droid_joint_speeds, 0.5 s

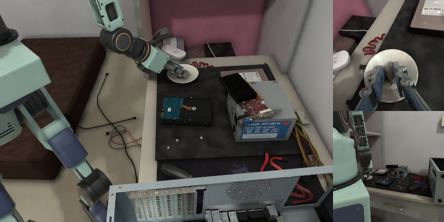R joints -74 51 -8 123 162 43 11, 215 540 50, 13 72 -69, 98 -18 0, 21. Torso joints 330. Camera 719 16 573, -53 47 -70, 70 71 -6

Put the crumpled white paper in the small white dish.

[0.00, 0.00, 0.00, 0.00, 0.00, 0.00, 0.00, 0.68, 0.000]
